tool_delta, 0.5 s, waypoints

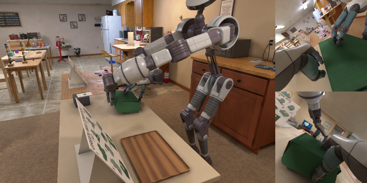R -43 507 1285, -49 86 -15, -82 -51 -24, 108, tips 22 -4 155, 30 124 155, 5 125 154. L -205 522 1211, -6 99 16, 29 17 -94, 24, tips 21 -35 153, 30 -80 155, 6 -80 154. Base. Camera 586, -1 35 94, 100 2 0

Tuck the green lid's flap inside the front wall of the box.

R500501503477500500466t500524502i499481503m500490501 L499500500500500500501t500500500 B500500500
